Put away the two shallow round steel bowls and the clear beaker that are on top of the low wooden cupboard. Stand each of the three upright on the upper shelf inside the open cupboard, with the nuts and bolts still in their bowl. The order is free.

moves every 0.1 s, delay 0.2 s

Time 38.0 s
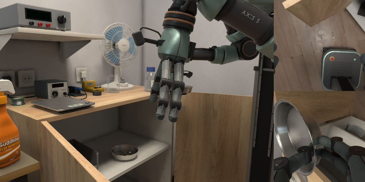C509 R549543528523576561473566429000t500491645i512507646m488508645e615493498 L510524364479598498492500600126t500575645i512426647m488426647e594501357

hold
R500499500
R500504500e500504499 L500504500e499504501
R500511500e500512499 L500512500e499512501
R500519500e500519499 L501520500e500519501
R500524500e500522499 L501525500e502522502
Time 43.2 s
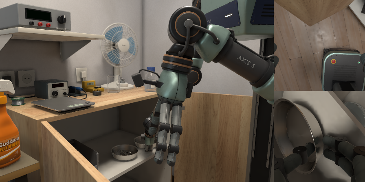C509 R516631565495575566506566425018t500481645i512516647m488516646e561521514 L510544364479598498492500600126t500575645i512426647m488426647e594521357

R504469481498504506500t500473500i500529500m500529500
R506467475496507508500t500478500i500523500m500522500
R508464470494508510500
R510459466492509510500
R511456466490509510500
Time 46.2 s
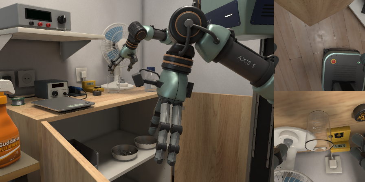C509 R477519553462579547423501436101t500440646i512558647m488558647e565473570 L510544364479598498492500600126t500575645i512426647m488426647e594521357

hold
hold
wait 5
R498506504t500504500i500499500m500499500
R494513509t500508501i500496501m500496501
R490520513t500503500i500499500m500499500
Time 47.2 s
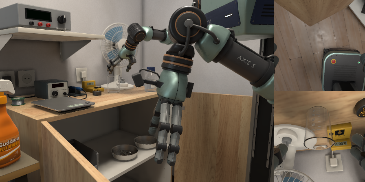C509 R476520554461579548423500436101t500440646i512558647m488558647e565473570 L510544364479598498492500600126t500575645i512426647m488426647e594521357

R488523516t500505500i500496500m500496500
R489523516t500508500i500494500m500494500
R491518513t500497500i500501500m500501500
R493513510t500494500
R496509507
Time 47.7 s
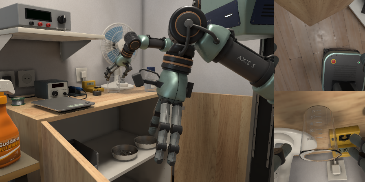C509 R470531562461579547423500436087t500449646i512553647m488553647e567487563 L510544364479598498492500600126t500575645i512426647m488426647e594521357

R499504503i500502499m500502499
R500501500
hold
hold
Rt500506500i500495500m500496500
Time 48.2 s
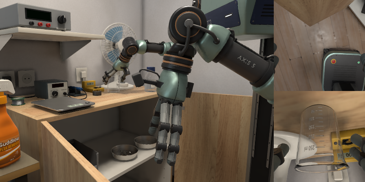C509 R468535565461579548423500436098t500442646i512557647m488557647e567490561 L510544364479598498492500600126t500575645i512426647m488426647e594521357

Rt500513499i500487500m500487500
Ri500487500
Rt500508500i500487500m500488500
Rt500504500i500488500m500488500
Rt500503500i500495500m500495500
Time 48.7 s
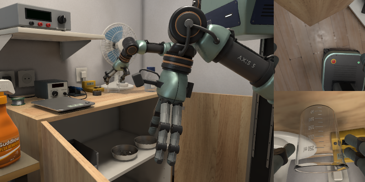C509 R468535565461579548423500436075t500454645i512546646m488546646e567490561 L510544364479598498492500600126t500575645i512426647m488426647e594521357

Rt500505500i500501500m500495500
Rt500497500i500498500m500499500
Rt500502500i500493499m500495499
Rt500507500i500488499m500491499
Rt500510499m500491499
Rt500514499i500488499m500489499
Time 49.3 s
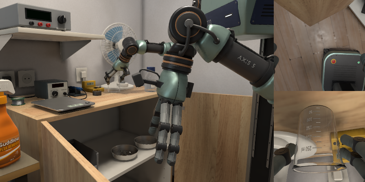C509 R468535565461579548423500436067t500454645i512539646m488538646e567490562 L510544364479598498492500600126t500575645i512426647m488426647e594521357

R501498500t500515499
R501494500i500488499m500489499
R501490499
R501486498
R502484497500499500500
R503486491500497500500
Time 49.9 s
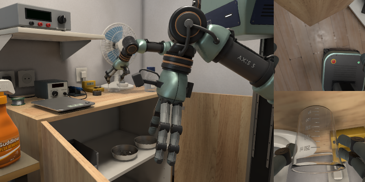C509 R468533565461579548423500436064t500455646i512537647m488536646e566487563 L510544364479598498492500600126t500575645i512426647m488426647e594521357

R504489487500496500500
R503493490
R502496496
hold
hold
